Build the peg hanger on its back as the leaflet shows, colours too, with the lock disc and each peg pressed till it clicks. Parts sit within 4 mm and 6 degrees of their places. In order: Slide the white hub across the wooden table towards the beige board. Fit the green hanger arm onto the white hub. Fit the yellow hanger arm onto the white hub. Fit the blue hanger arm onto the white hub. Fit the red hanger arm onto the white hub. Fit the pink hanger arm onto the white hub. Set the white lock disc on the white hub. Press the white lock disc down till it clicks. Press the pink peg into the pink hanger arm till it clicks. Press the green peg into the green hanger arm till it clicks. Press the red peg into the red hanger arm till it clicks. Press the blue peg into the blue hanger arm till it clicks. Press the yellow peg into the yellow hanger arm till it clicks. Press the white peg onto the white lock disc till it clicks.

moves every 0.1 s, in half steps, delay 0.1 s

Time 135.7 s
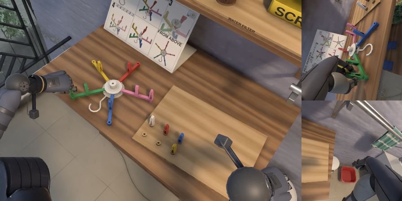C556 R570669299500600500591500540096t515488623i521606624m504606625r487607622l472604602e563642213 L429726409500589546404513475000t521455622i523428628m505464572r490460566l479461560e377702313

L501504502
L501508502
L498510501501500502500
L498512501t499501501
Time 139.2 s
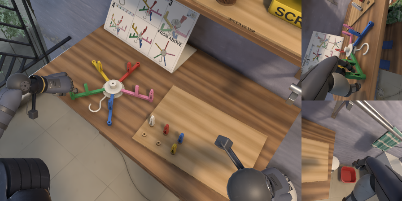C556 R570669299500600500591500540096t515488623i521606624m504606625r487607622l472604602e563642213 L429728409499589545403510479011t522470626i523424628m506464570r490460566l479461560e377701314

L504450501
L524430490500502500500t500497500i500497500
L548426479500506500500t499495499i499497499
L580446469500514500500t499495499
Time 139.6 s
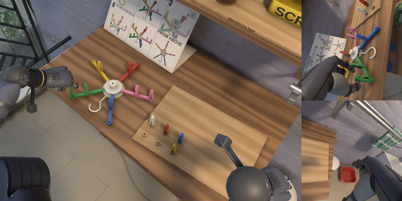C556 R570669299500600500591500541096t515488623i521606624m504606625r487607622l472604602e563642213 L432717408499590544403509480010t522468626i523423628m506464570r490460566l479461560e375698316

L603472462500522500500t499496499i498497499
L614488457500528500500i499497499
L616490454500532500500t500498500
L613492453500534500500
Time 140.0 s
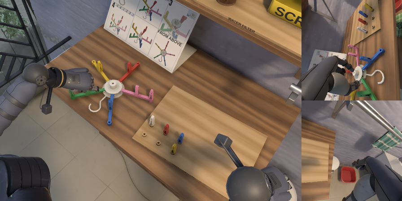C556 R570669300500600500591500540096t515488623i521606624m504606625r487607622l472604602e563642213 L454711400506590544400509496007t521464625i521419626m506464570r490460566l479461560e377696324

L612494455500536500500i500501499
L612498457500536500500
L612500457500536500500i500502499
L612502455500536500500i500501500
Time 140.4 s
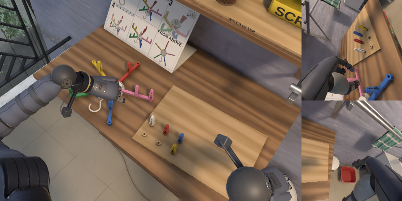C556 R570669299500600500591500540096t515488623i521606624m504606625r487607622l472604602e563642213 L479710390517590541403508522005t521463625i521420625m506464570r490460566l479461560e383693337

L612504455500536500500e549458579
L616506456500534500500
L614508457499532498500
L598510464499526498500
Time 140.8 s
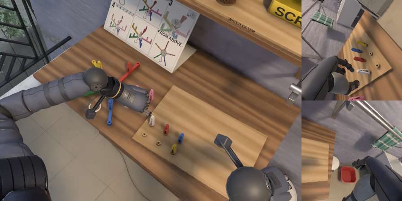C556 R570669299500600500591500540096t515488623i521606624m504606625r487607622l472604602e563642213 L503711380525590536412507546005t521463625i521421625m506464570r490460566l479461560e394684355

L582512468499520498500
L566518476499514498500
L543528485
L526530490
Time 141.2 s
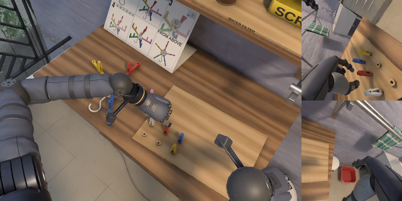C556 R570669299500600500591500540096t515488623i521606624m504606625r487607622l472604602e563642213 L520716374530590532419506558005t521463625i521421625m506464570r490460566l479461560e409675367

L511518495
hold
L500500500
hold
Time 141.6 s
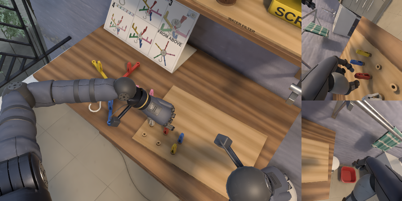C556 R570669300500600500591500541096t515488623i521606624m504606625r487607622l472604602e564642213 L522718373530590532419507558005t521463625i521421625m506464570r490460566l479461560e410678367

L500506500
L500522500
L500534500
L500534500
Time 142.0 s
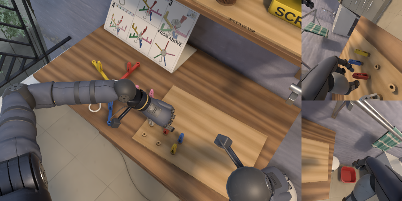C556 R570669299500600500591500540096t515488623i521606624m504606625r487607622l472604602e564642213 L522721373531590532419507558005t521463625i521421625m506464570r490460566l479461560e410679366

L499528498
L502518499502502499500
L500510500
L500504500500500500500
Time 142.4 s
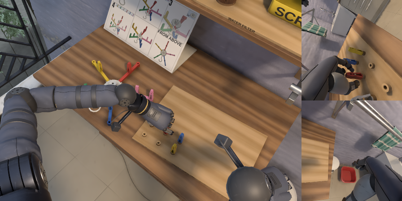C556 R570669299500600500591500540096t515488623i521606624m504606625r487607622l472604602e564642213 L522726373531589532419507558005t521463625i521421625m506464570r490460566l479461560e411682365

hold
hold
Lt500495499i500504500m500500502
Lt500493498i501503501
Li502503501
